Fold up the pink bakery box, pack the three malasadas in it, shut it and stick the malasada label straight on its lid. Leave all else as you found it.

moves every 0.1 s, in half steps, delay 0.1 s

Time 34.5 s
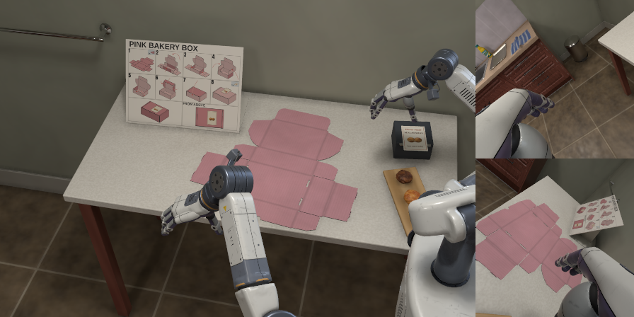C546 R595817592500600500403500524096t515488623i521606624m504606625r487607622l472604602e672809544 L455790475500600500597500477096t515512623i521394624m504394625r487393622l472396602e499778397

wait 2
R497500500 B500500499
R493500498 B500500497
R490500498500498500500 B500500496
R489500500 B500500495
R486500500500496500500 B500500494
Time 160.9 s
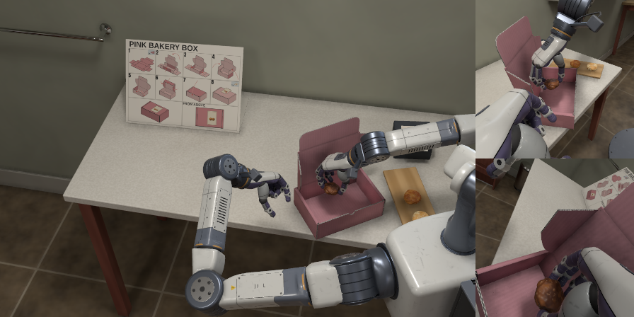C546 R546854558497600494415500553042t517517624i521573626m504575625r488563622l473567609e651793552 L508835528538587467435500424034t515487624i515420625m507457574r490460566l479461559e463822451

R479580493
R490572498
R496558499
R501552499
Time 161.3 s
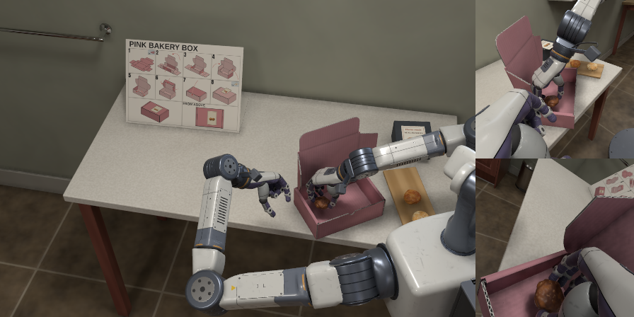C546 R541869557497600494415500553042t517517624i521573626m504575625r488563622l473567609e645802551 L508835528538587467435500424034t515487624i515420625m507457574r490460566l479461559e463823451

R501542499
R500536500
R499522501
hold
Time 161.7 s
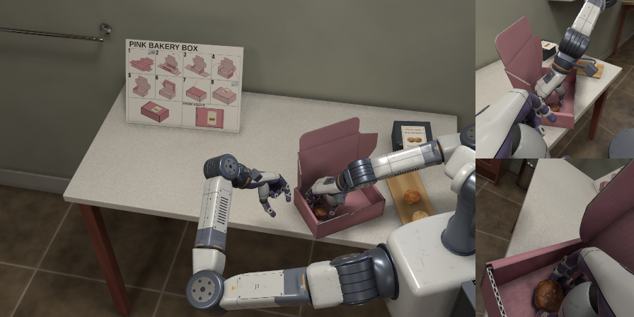C546 R541878556496600494415500553042t517517624i521573626m504575625r488563622l473567609e644808551 L508835528538587467435500424034t515487624i515420625m507457574r490460566l479461559e463823451

hold
Rt498499500i500504500m500502500r500506500l500508500
Rt498492500i500511499m500508500r500519500l500516500
Rt498492500r500518500
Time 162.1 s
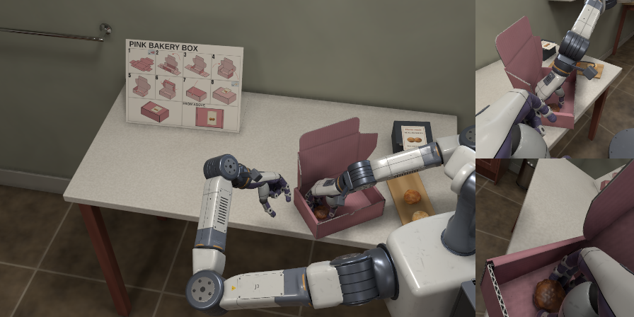C546 R541879556496600494415500553042t517517624i521574626m504575625r488564622l473569610e644809551 L508835528538587467435500424034t515487624i515420625m507457574r490460566l479461559e463823451

Rt499495500i500505500r500513500l500508499
Rl500504499
hold
hold
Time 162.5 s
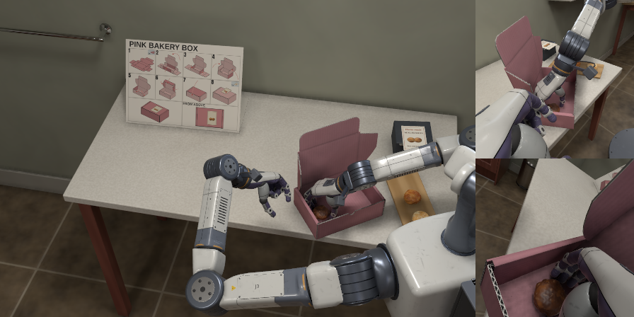C546 R541879556496600494415500553058t515510624i521583625m504583625r488583622l472584609e644809551 L508835528538587467435500424034t515487624i515420625m507457574r490460566l479461559e463823451

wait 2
R500492500
R500482500e501482501
R501452501e504462504
R503420500
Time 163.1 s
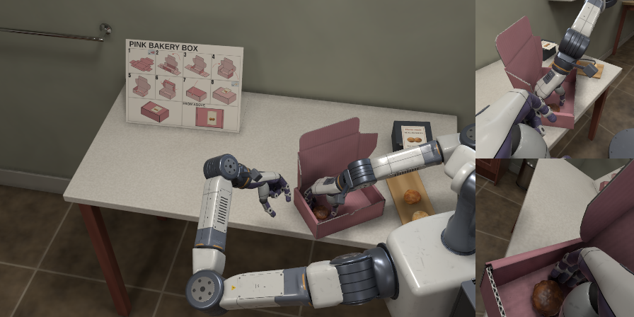C546 R541876556496600494415500553058t515510624i521583626m504583625r488583622l472585609e644808551 L508835528538587467435500424034t515487624i515420625m507457574r490460566l479461559e463822451

R524408505
R556414512
R589442522e591460501
R608470531e609472494
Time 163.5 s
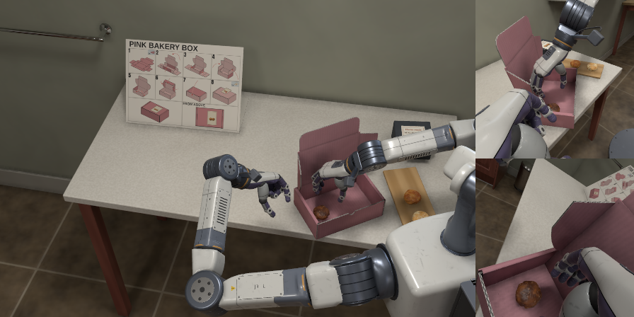C546 R548859558496600495415499553058t515510624i521583626m504583625r488583622l472585609e651797552 L508835528538587467435500424034t515487624i515420625m507457574r490460566l479461559e463823451

R624490538e620488486
R635496541e629496475
R639496543e632494464
R640500537e621498455
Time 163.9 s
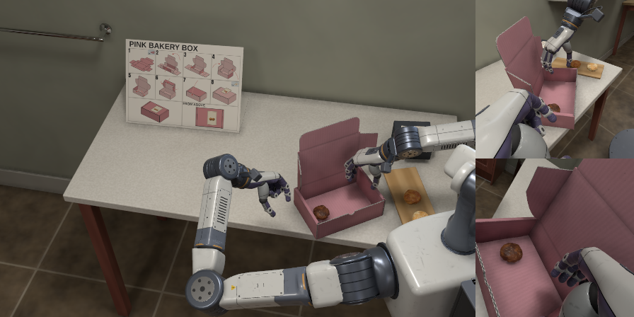C546 R575856566496600495415499553058t515510624i521583626m504583625r488583622l472585609e675793549 L508835528538587468435500424034t515487624i515420625m507457574r490460566l479461559e463822451

R628500529e608500451
R616506516e597502448
R605514496
R598522480499498499500
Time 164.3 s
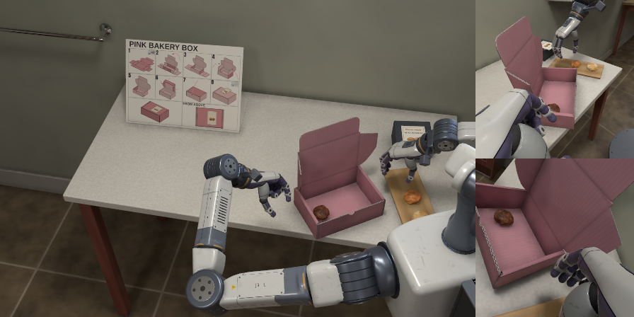C546 R601857571496600495415499553058t515510624i521583626m504583625r488583622l472585609e699793539 L508835528538587467435500424034t515487624i515420625m507457574r490460566l479461559e463822450

R570518480
R531510489
R504502499
hold
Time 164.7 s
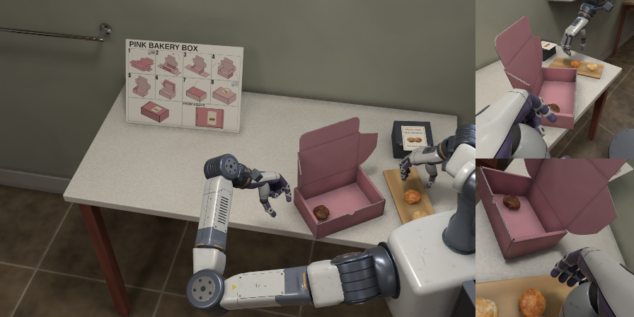C546 R613860567496600494415500552058t515510624i521583626m504583625r488583622l472585609e711795530 L508835527538587467435500424034t515487624i515420625m507457574r490460566l479461559e463822450

hold
hold
R501526499t500493500i500508500m500508500r500508500l500507500
R499552499
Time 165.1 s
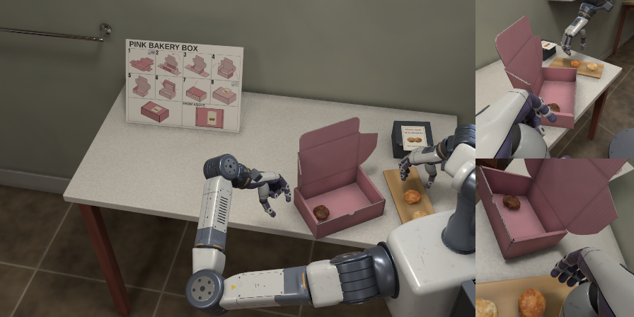C546 R612860567496600494415500552058t515510624i521583626m504583625r488584622l472586609e711795530 L508835528538587467435500424034t515487624i515420625m507457574r490460566l479461559e463822450

R499562499
R500552500500498500500l500501500
R500542500l500501500
R500534500e496510504
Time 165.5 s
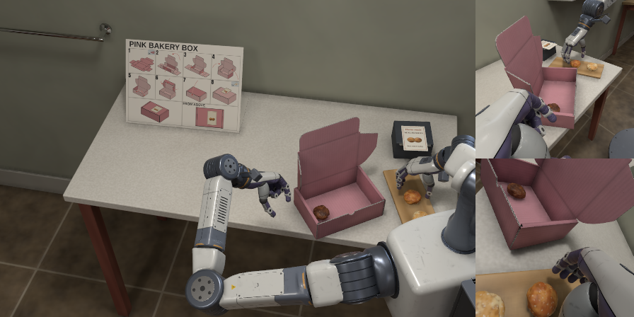C546 R612871567497600494414501552072t515503624i521591626m504591625r487591622l472593608e710800531 L508835528538587467435500424034t515487624i515420625m507457574r490460566l479461559e463822450

R500530500e496506504
R500524500
R500512500
hold
